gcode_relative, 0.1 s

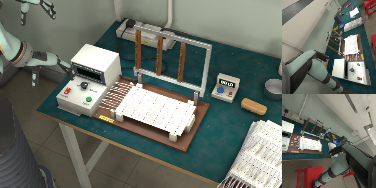R 402 -239 408, 0 0 -100, 100 0 0, 81, tips 13 -10 103, 18 89 104, 3 90 105. L 399 76 394, 0 0 -100, -100 0 0, 81, tips 13 10 103, 18 -89 104, 3 -90 105. Camera 451 -1017 1120, 16 66 -73, 95 -30 -6

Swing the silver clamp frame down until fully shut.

T1 G91 G1 X1.8 Y0.0 Z-13.5
T2 G91 G1 X1.7 Y-0.2 Z-12.8
